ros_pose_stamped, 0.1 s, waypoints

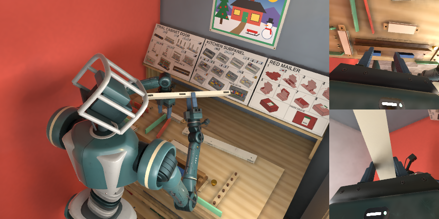R 523 -147 402, 58 43 69, 44 55 -71, 49. L 501 -16 258, -2 -3 -100, -33 -94 3, 57. Base. Camera -528 -510 1154, 72 34 -61, 45 -89 3
right_pose: {position: {x: 0.5234, y: -0.1473, z: 0.4021}, orientation: {x: -0.333, y: 0.208, z: -0.336, w: 0.856}}
right_gripper: {position: 0.0494}
left_pose: {position: {x: 0.5007, y: -0.0161, z: 0.2578}, orientation: {x: 0.986, y: -0.168, z: -0.008, w: 0.015}}
left_gripper: {position: 0.0571}
base: {forward: 0.0000, left: 0.0000, turn_left: 0.000}

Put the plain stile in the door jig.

right_pose: {position: {x: 0.5308, y: -0.1156, z: 0.3705}, orientation: {x: -0.405, y: 0.222, z: -0.311, w: 0.830}}
right_gripper: {position: 0.0398}
left_pose: {position: {x: 0.5137, y: 0.0129, z: 0.2638}, orientation: {x: 0.969, y: -0.244, z: -0.011, w: 0.024}}
left_gripper: {position: 0.0446}
base: {forward: 0.0001, left: -0.0002, turn_left: 0.000}
